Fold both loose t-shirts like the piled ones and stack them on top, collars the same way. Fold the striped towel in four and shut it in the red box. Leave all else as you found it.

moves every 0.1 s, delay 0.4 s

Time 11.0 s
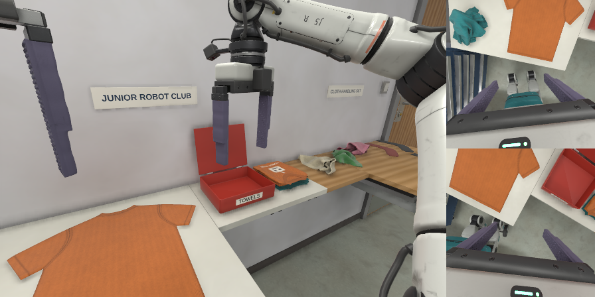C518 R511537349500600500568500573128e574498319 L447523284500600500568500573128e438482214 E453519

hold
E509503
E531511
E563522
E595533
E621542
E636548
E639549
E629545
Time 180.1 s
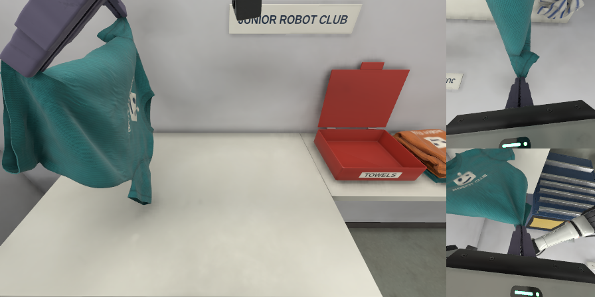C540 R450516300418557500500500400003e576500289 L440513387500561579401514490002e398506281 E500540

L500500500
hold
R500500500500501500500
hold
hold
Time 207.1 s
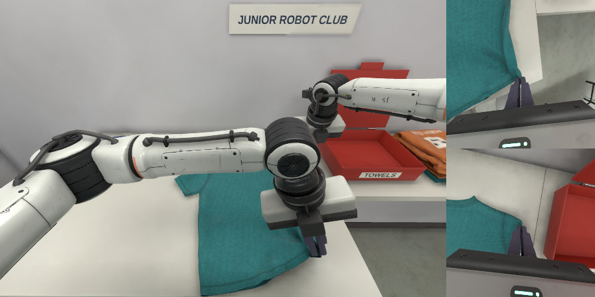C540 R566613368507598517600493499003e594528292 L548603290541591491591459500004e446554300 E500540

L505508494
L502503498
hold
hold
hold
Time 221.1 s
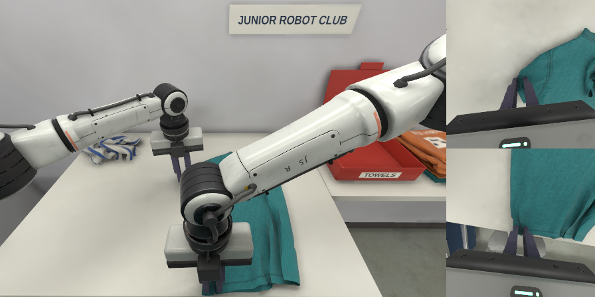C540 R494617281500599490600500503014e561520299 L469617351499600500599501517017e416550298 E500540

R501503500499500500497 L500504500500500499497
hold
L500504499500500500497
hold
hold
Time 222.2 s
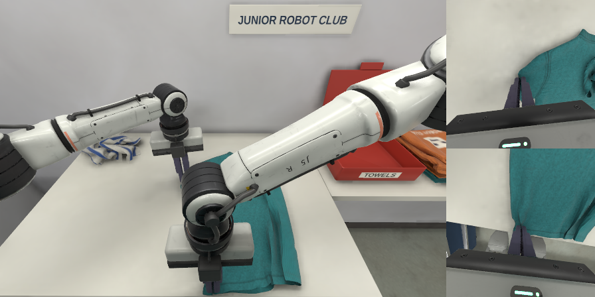C540 R494617281500599490600501503003e562520299 L469617351500600501599500517006e416550298 E500540

L499505499499500500507
R500501500 L499502500499500500490
R499497501 L499498500
R495495502 L497496502500501500500
R490496503 L493497506500503500500
R486499504500501500500 L491499509500504500500
R485500504500502500500 L491500510500504500500
R485500504500502500500 L492499509501505500500
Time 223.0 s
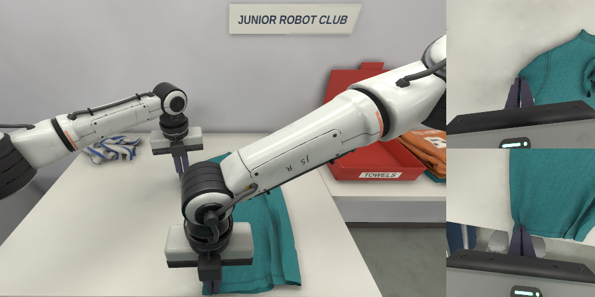C540 R493616281500599489600500503002e561519299 L469617351500600500599500517004e416550298 E500540

R486500504500502500500 L492499509501505500500
R489500503 L493500507500503500500
L497500503
R499500501 L499500501
hold
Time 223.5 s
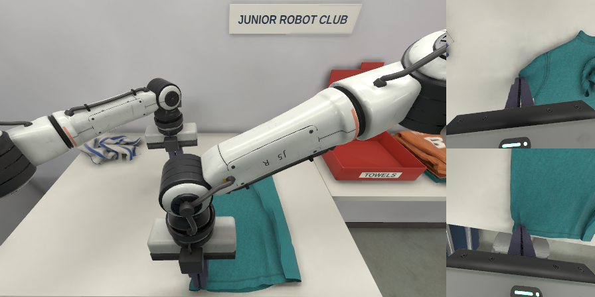C540 R487616283500599489600500501002e556521299 L465616355500600500600500510004e416549298 E500540

hold
hold
hold
hold
R500497500500500503500 L502489500502501500500
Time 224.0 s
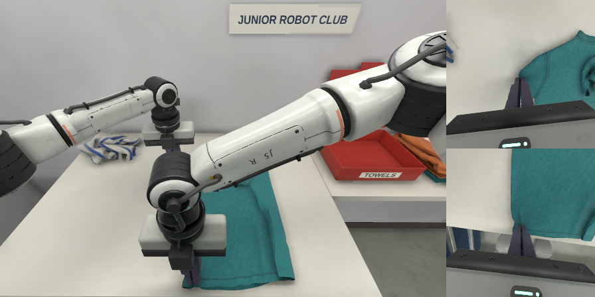C540 R484616284500599489600500500002e553521299 L463616357500600500600500507004e416549298 E500540

R501494500500501507500 L505477500505502500500
R503493500500501509500 L510472500506502500500
R504494500500500510500e526495498 L514473500505502500500
R504494500500500510500e528498498 L518475501505502500500
R506494500500501509500e529503498 L522476501505501501500
R507495500500501509500e529502496 L526479501505501501500
R507495500500500509500e529503495 L529482501505502500500
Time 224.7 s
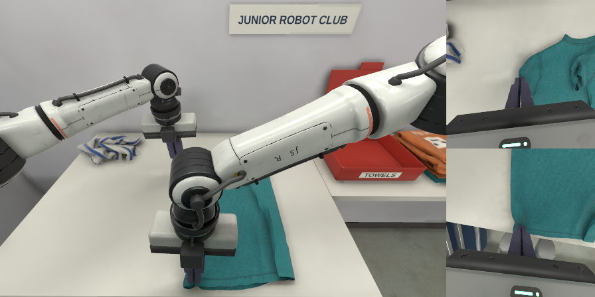C540 R485613284487599490599513499002e563520299 L467605357500600508600500504004e414544298 E500540

R508496500500500509500 L531485501505502500500
R508497500500500509500 L534487501505502500500
R509497500499500509500 L535491501506502500500
R509498500499501509500 L535495502506502500500e524493503
R509499500500501509500 L534499502505502500500
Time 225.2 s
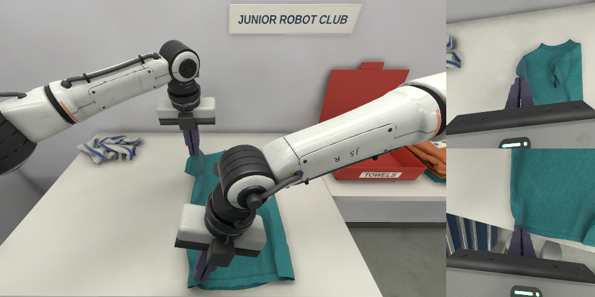C540 R489610284470595490595530498002e580522297 L482594358499598518600500502004e423539301 E500540

R509500500500500509500 L533502501505501500500
R508501500500500509500 L532507501506501500500
R507502500500501509500 L530511501506502500500
R507503500500501509500 L527514501506502500500
R506504500500500509500e521512486 L524517501505502500500
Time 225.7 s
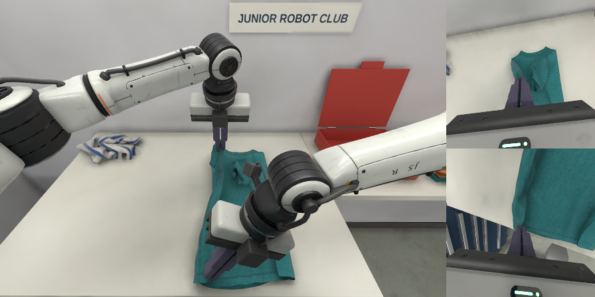C540 R493608284453588490588547497002e597527291 L501591358500596527600501499004e437536302 E500540

R505505500500500509500 L519520501505502500500
R504505500500501509500 L515522501506502500500
R503505500499501509500 L511525500506502501500
R502505501500500509500 L507523500505502501500
R501504501500500505500 L503514500503501500500
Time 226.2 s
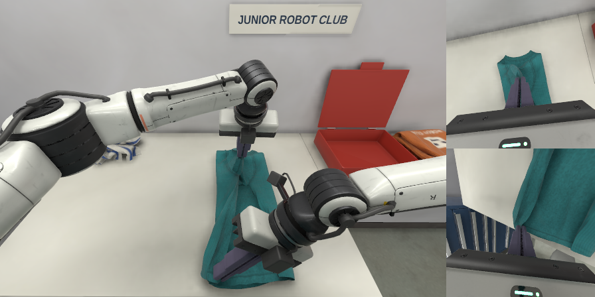C540 R497611284440579491580560497002e608534284 L514599359500593536600502496004e446540302 E500540

L500505500
R499500500500500500500
hold
hold
R503500499
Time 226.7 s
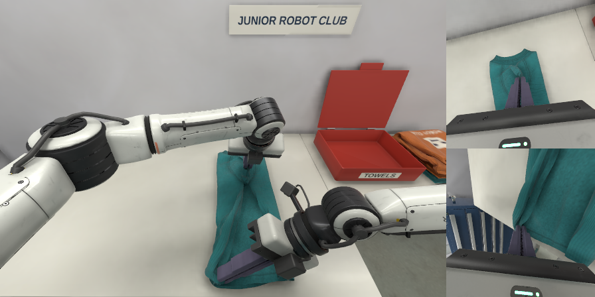C540 R498613284430571491571570496002e615542277 L518610359500590544600503494004e448546301 E500540

R506499499
R507499500
R507499500
hold
hold
hold
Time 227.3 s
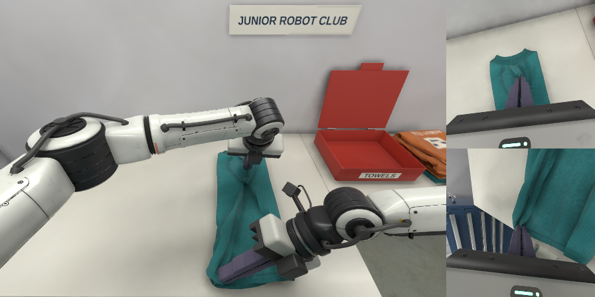C540 R499613284430571491571570496002e616542276 L518610359500590544600503494004e448546301 E500540

hold
R501500501500500499517 L501500500500500500516
R502500501500500497500
R501500500500500497500 L501500500
R501500499500500496500 L501500500
R503500500500499491500 L504501500
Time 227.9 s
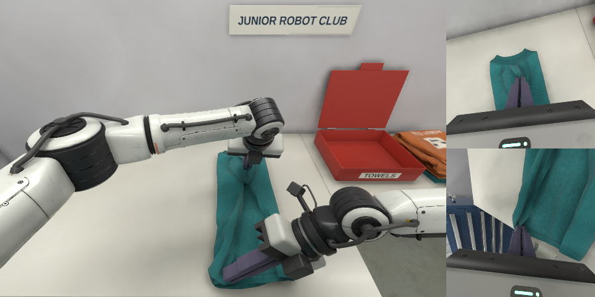C540 R501613284430571491571570496002e618542274 L518610359500590544600503494004e448546301 E500540

R506500500500499486500 L506502499
R509501500500499485500 L509503499501500499500
R511502500500499485500e483479514 L513503498501501497500
R513502501500500485500 L515503498501501496500
R513502501500500486500 L514503498501501496500
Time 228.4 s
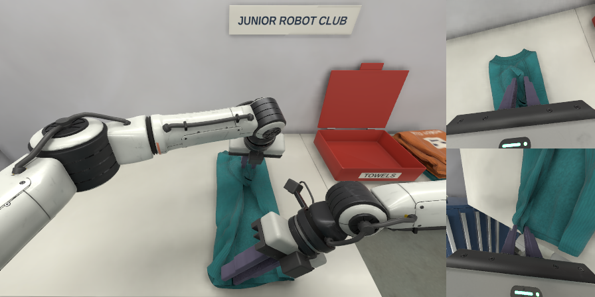C540 R502613284439579490579561497019e613536280 L520610359500590544600503494020e450546301 E500540

R514501500500499488500 L514502498501501496500e503501499
R515501500500499491500 L514502499501501496500e503500499
R515500500500499492500 L514501499501501496500e503502499
R516498501500499492500 L512500498501501496500e502502500
R518490505500500494500 L502490498499501497500
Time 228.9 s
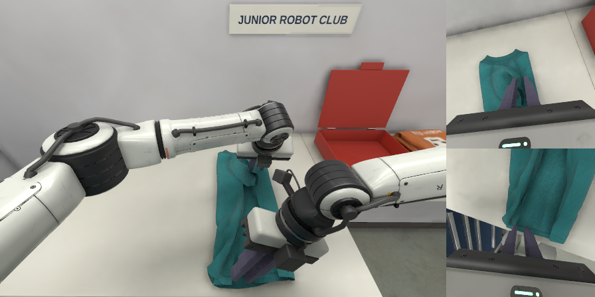C540 R509614284463592490593537497019e605527286 L527611358506589545600497492020e453548300 E500540

R520482509499500496500 L490481499497500499500
R522478511498499496500 L485477499496500500500
R522478512498499496500 L485477499495500500500
R521477512498500496500 L485477499495501500500
R520479510499500496500e506490490 L486478499496501500500
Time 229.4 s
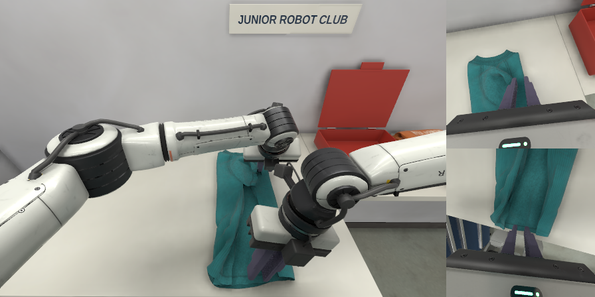C540 R517612285475596490597525498019e605523284 L531610357512588546599491491020e453547300 E500540

R512487506e504492493 L491487499497500500500
L497496500
hold
hold
hold
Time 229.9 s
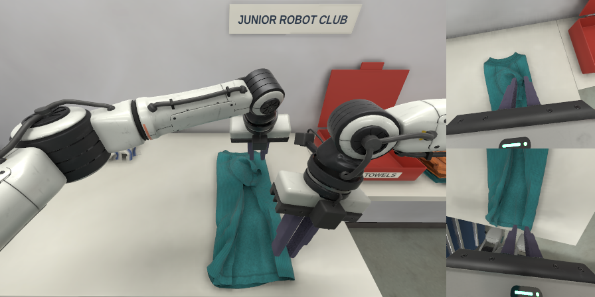C540 R530599291482597487598518498019e612518277 L523596356513592538599490491020e445541302 E500540

hold
R493501499500500499514 L496500500500507502520
R486503498500500498500 L492499500499513503500
R482503498500500498500 L489498500499515503500
R483503498500500498500 L490499500499516503500
R483503497500500498500 L491499500498516504500
